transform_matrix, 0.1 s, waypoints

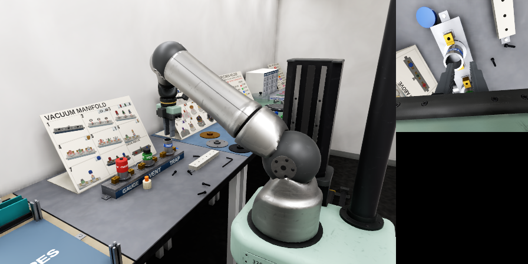R -259 -557 138, 1 0 -100, 24 97 0, 25. Base. Camera 582 109 494, -81 -50 -31, -53 85 -1
matrix: -0.971 0.241 0.006 -0.259 0.241 0.971 -0.003 -0.557 -0.006 -0.001 -1.000 0.138; gripper: 0.025
base: 0.000 0.000 0.000

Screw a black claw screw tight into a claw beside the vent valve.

matrix: -0.680 0.733 -0.003 -0.344 0.733 0.680 -0.001 -0.516 0.002 -0.003 -1.000 0.135; gripper: 0.021
